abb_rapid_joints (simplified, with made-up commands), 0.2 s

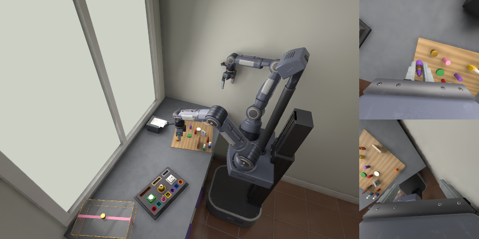R joints 17 -8 0 100 -19 83 14, 315 -387 308, 0 0 -100, -50 -87 0, 109. L joints -16 44 -4 84 -19 58 43, 533 120 115, 0 0 -100, 34 -94 1, 17. Torso joints 500. Base. Camera 210 963 1169, 26 -67 -70, -93 -36 0
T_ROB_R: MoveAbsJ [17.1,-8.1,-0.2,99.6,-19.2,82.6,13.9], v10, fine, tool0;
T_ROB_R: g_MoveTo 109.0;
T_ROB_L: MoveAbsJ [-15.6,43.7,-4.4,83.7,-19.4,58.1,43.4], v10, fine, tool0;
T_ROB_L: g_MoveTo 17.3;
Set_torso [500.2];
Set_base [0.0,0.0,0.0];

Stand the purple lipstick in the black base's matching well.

T_ROB_R: MoveAbsJ [17.5,-8.3,-0.7,99.5,-19.3,82.6,13.6], v20, fine, tool0;
T_ROB_R: g_MoveTo 110.0;
T_ROB_L: MoveAbsJ [-10.6,39.0,-5.3,88.5,-20.0,56.3,38.0], v300, fine, tool0;
T_ROB_L: g_MoveTo 0.3;
